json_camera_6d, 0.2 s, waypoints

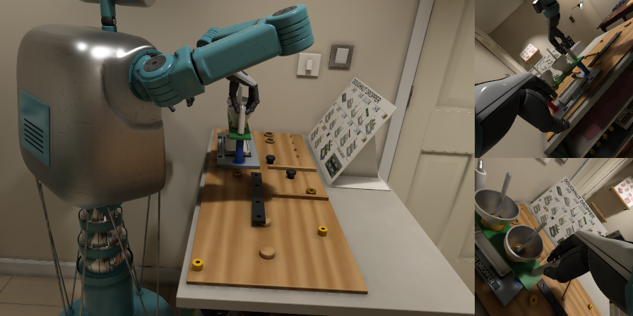R 14 -151 1152, -6 92 38, 96 -5 28, 11, tips 15 34 124, 21 59 125, 4 60 126. L -206 -191 1354, 35 89 28, -90 24 36, 54, tips 15 -12 125, 21 -81 126, 4 -82 125. Base. Camera 532, 7 -91 -41
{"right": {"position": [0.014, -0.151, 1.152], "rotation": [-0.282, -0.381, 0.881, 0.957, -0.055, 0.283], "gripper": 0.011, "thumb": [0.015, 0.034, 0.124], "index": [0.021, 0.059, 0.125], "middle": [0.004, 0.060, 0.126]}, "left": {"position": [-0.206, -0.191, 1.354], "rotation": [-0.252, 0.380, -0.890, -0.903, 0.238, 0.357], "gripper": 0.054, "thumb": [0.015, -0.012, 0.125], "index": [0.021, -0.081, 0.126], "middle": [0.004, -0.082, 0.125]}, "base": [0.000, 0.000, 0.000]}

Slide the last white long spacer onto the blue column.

{"right": {"position": [0.014, -0.143, 1.155], "rotation": [-0.282, -0.381, 0.881, 0.958, -0.055, 0.283], "gripper": 0.000, "thumb": [0.015, 0.047, 0.120], "index": [0.021, 0.054, 0.123], "middle": [0.004, 0.053, 0.123]}, "left": {"position": [-0.206, -0.191, 1.354], "rotation": [-0.252, 0.380, -0.890, -0.903, 0.238, 0.357], "gripper": 0.054, "thumb": [0.016, -0.012, 0.125], "index": [0.021, -0.081, 0.126], "middle": [0.004, -0.082, 0.125]}, "base": [0.000, 0.000, 0.000]}
